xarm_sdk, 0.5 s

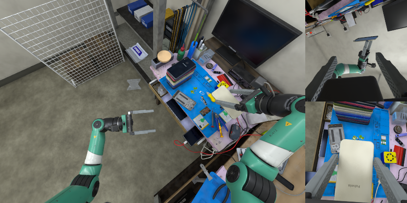R 548 -209 205, 40 39 -83, 81 -58 11, 73. L 358 59 125, 42 -91 5, 87 42 28, 80. Base. Camera 253 19 663, 34 12 -93, 34 -94 0
right.set_servo_cartesian([548.3, -209.2, 205.2, 172.1, -33.1, 58.9])
right.set_gripper_position(773)
left.set_servo_cartesian([357.5, 58.9, 125.4, 80.3, 73.5, 15.5])
left.set_gripper_position(850)
base.move(0.0, 0.0, 0.0)

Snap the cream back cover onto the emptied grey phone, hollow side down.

right.set_servo_cartesian([547.9, -209.7, 205.3, 172.0, -33.2, 58.9])
right.set_gripper_position(711)
left.set_servo_cartesian([357.2, 58.4, 125.4, 80.1, 73.5, 15.3])
base.move(5.3, 9.3, 10.8)
